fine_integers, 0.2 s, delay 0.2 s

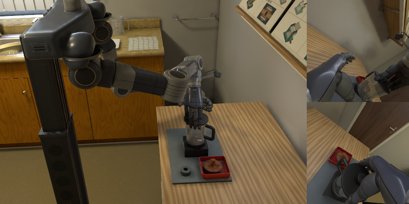R 485 -28 177, 1 0 -100, -11 -99 0, 96, tips 14 -13 123, 21 105 125, 3 101 126, -13 98 122, -28 98 106. L 502 127 152, -13 -99 0, -99 13 0, 96, tips 15 25 116, 21 -119 116, 4 -119 117, -13 -120 114, -28 -116 93. Base. Camera 272 -1165 929, 2 87 -50, 100 -5 -4
48512,-2780,17734,-31356,1666,-92,9600,1448,-1292,12264,2093,10484,12452,334,10069,12566,-1334,9771,12182,-2799,9813,10555,50224,12729,15174,11089,-12642,11121,9600,1480,2487,11554,2145,-11895,11586,437,-11937,11724,-1266,-11969,11386,-2826,-11626,9312,0,0,0

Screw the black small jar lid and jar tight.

48571,-2735,17864,-31408,1158,83,9600,1512,-2017,11790,2072,11625,11826,331,11133,12222,-1300,10867,11988,-2806,10816,9956,50298,12738,15125,11090,-12636,11117,9600,1489,2507,11543,2148,-11919,11550,444,-11940,11719,-1257,-11921,11352,-2818,-11629,9321,7,1,0
